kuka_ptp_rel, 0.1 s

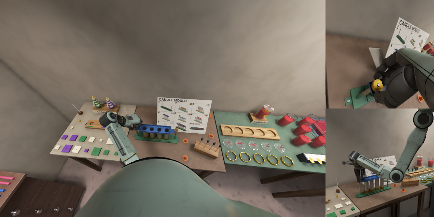R joints -27 16 100 -40 -110 73, 574 117 167, 0 0 -100, 48 -88 0, 21, tips 11 36 147, 32 77 149, 7 75 148, -13 52 67. Torso joints 748. Base. Camera 104 -13 923, 62 -11 -78, -17 -99 0

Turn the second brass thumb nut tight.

PTP_REL {A1 0.02, A2 -0.03, A3 0.08, A4 0.01, A5 -0.02, A6 -0.03}
GRIP(32.3)
SET_thumb({thumb_x 2.8, thumb_y -2.9, thumb_z 0.5})
SET_index({index_x -0.5, index_y 2.0, index_z 0.5})
SET_middle({middle_x 0.5, middle_y 3.5, middle_z 0.9})
SET_ring({ring_x 0.0, ring_y -0.5, ring_z 3.0})
